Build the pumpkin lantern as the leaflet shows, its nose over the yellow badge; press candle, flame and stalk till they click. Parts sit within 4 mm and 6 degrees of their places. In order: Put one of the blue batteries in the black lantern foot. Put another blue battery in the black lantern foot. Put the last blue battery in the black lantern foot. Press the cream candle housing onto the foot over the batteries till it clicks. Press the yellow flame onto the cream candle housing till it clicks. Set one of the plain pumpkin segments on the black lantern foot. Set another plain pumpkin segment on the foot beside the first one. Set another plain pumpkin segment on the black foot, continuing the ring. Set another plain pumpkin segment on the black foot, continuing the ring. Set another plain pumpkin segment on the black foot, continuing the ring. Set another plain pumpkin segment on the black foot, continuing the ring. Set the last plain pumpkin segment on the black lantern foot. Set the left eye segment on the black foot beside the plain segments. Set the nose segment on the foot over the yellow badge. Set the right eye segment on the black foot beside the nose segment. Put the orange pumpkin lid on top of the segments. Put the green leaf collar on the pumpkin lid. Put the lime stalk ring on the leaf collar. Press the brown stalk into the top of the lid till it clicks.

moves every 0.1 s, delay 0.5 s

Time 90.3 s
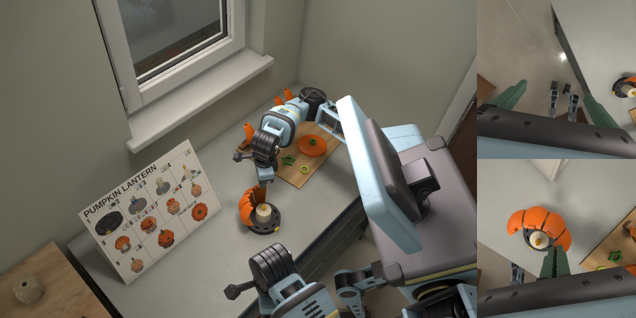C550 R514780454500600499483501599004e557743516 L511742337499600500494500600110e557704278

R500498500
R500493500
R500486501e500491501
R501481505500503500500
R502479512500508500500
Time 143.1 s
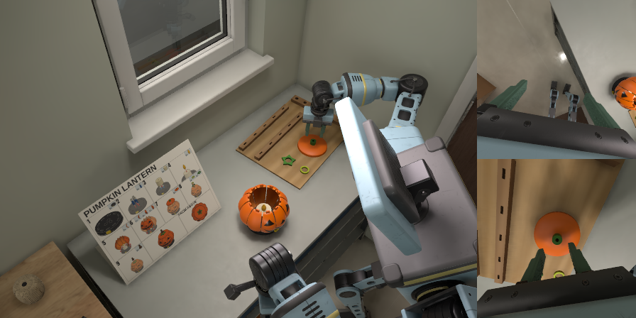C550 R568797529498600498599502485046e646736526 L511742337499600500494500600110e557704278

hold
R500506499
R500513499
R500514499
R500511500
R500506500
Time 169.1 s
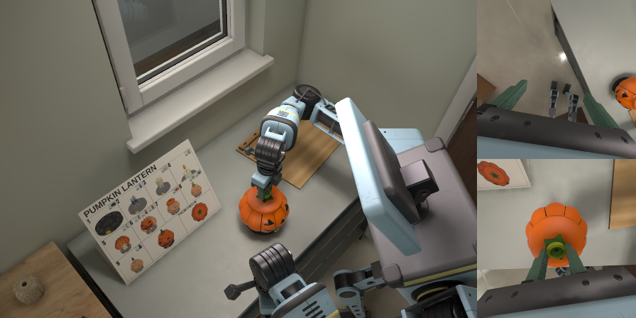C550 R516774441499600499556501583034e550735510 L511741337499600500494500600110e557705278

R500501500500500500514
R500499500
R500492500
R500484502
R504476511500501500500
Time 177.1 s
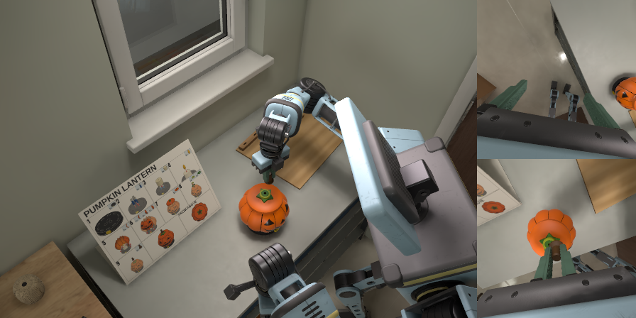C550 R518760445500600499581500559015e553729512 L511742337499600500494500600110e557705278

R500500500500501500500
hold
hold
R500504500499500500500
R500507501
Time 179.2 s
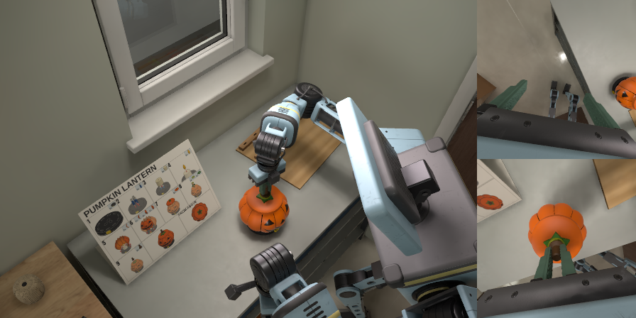C550 R516770442499600498581502558016e550733510 L511741337499600500494500600110e557705278

R500512500
hold
hold
R500508500
R500504500
R500502500
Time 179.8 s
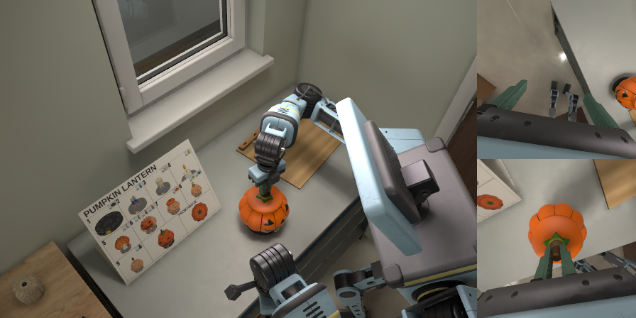C550 R516770442499600498581502558016e550733510 L511742337499600500494500600110e557705278

R500501500
R500499500
R500498500
R500498500
hold
R500499500
hold
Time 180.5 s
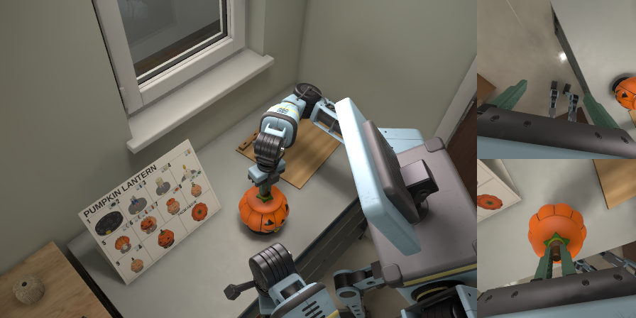C550 R516770442500600498581502558016e550733510 L511741337499600500494500600110e557705278

R500500500
R500502500
R500503500500500500515
hold
hold
hold
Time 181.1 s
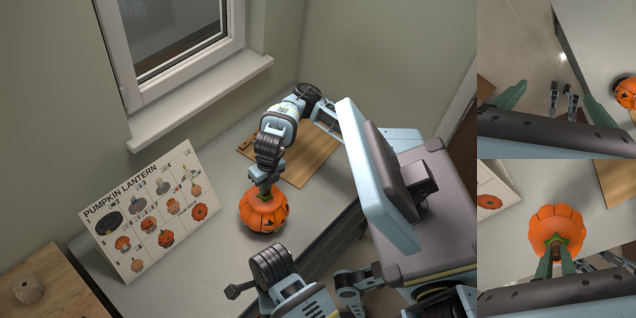C550 R516770442500600498581501558016e550733510 L511741337499600500494500600110e557705278

hold
R501494501
R501486501
R501476500
R502469501500500500540e500484497
R508470506500500500540e507482504
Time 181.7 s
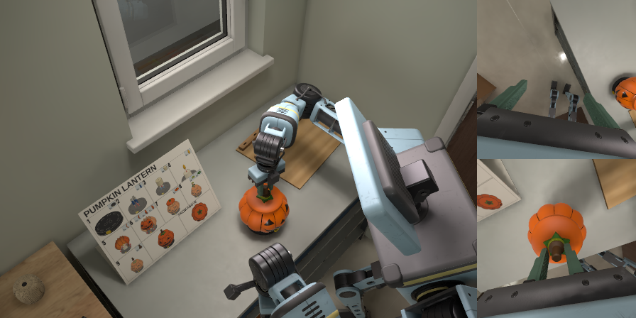C550 R516770442500600498581501558031e550733510 L511741337499600500494500600110e557705278

R516476512500500500540e514481509
R526485519500500500540e522489517
R533493524500500500540e529499524
R536498527500500500527e532504524
R535498526e534505524
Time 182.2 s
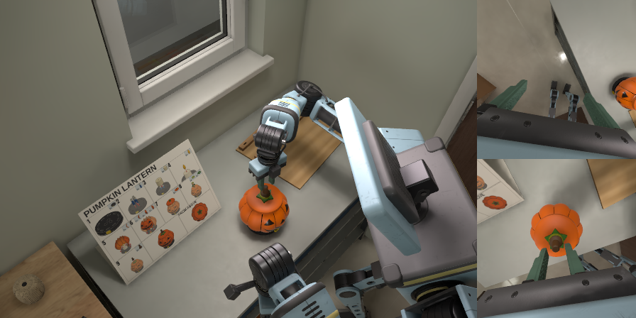C550 R517761442500600498581502558040e550729509 L511742337499600500494500600110e557705278

R530499521
R523499516
R515499511
R509500507
R504500504
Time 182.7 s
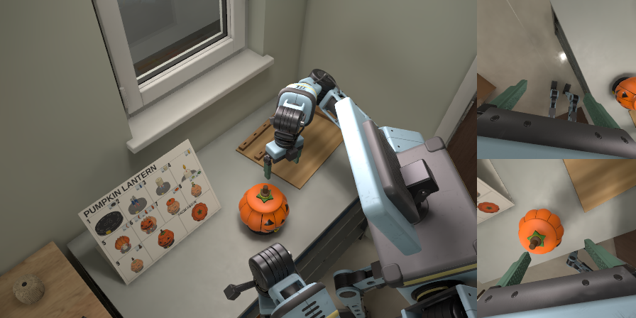C550 R531754453499600498581502558110e563725519 L511742337499600500494500600110e557705278

hold
hold
hold
hold
hold
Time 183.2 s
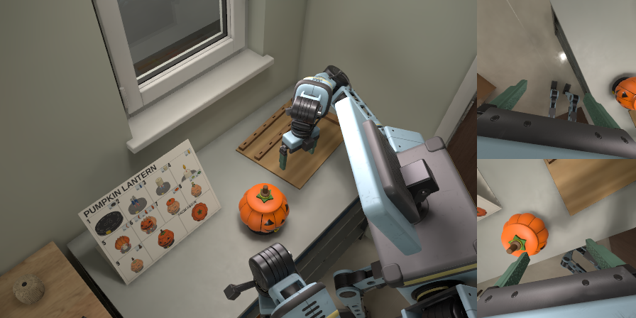C550 R542753461499600498581502558110e574727526 L511742337499600500494500600110e557704278

hold
hold
hold
hold
hold
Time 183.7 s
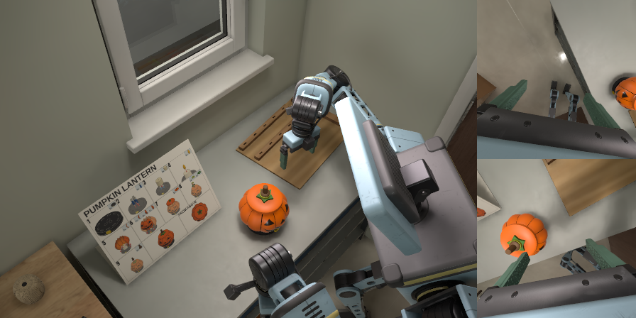C550 R542753461499600498581502558110e574727526 L511742337499600500494500600110e557704278

hold
hold
hold
hold
hold
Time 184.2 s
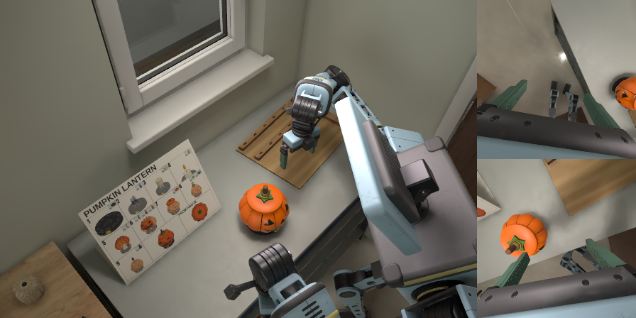C550 R542753461499600498581502558110e574727526 L511742337499600500494500600110e557704278

done
